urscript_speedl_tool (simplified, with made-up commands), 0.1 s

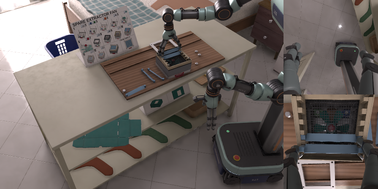R 163 1089 1459, 10 98 -15, -87 1 -50, 126, tips 0 -79 144, 12 66 148, -12 80 144. L 293 1022 859, 0 100 0, -5 0 100, 126, tips 0 75 145, 12 -74 147, -12 -74 147. Base. Camera 1214, -1 71 70, 100 2 0

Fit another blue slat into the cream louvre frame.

right: speedl(in_tool([-0.001, 0.004, 0.008, -0.09, -0.02, -0.02]), a=5)
right: rq_move(14)
right: set_thumb([0.000, 0.023, 0.010])
right: set_index([0.000, -0.019, 0.009])
right: set_middle([0.000, 0.000, 0.000])
left: speedl(in_tool([0.000, 0.000, 0.000, 0.00, 0.00, 0.00]), a=5)
left: rq_move(0)
left: set_thumb([0.000, 0.000, 0.000])
left: set_index([0.000, 0.000, 0.000])
left: set_middle([0.000, 0.000, 0.000])
set_base([0.000, 0.000, 0.00])
